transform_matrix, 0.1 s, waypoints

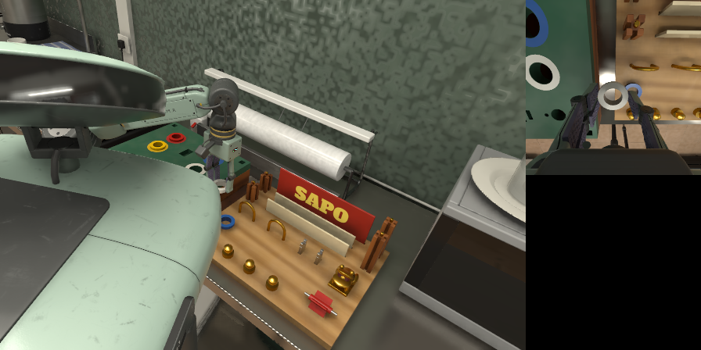R 571 -93 129, -1 -1 -100, -47 -88 1, 47. Base. Camera -147 -266 704, 80 7 -59, 16 -98 11
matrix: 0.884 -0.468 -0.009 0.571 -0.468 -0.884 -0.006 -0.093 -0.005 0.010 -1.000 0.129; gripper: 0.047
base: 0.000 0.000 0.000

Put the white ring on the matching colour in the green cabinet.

matrix: 0.884 -0.468 -0.007 0.620 -0.468 -0.884 -0.001 -0.036 -0.005 0.004 -1.000 0.145; gripper: 0.038
base: 0.000 0.000 0.001
